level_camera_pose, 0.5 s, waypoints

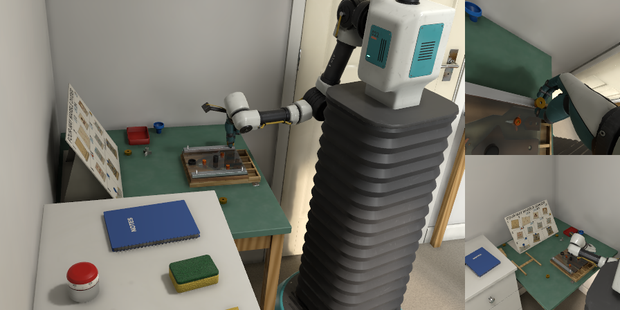R 47 914 1729, 0 100 0, 6 0 100, 21, tips 13 28 125, 24 63 125, 6 63 126, -10 41 60, -22 40 55. Base. Camera 978, 3 49 87, 100 -6 0
R512728682500600500506500600021t500500500i500500500m500500500r500500500l500500500 B500500500

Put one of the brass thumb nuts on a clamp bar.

R512728682500600500417500556027t500497500i500503500m500505500r500500502l500500502
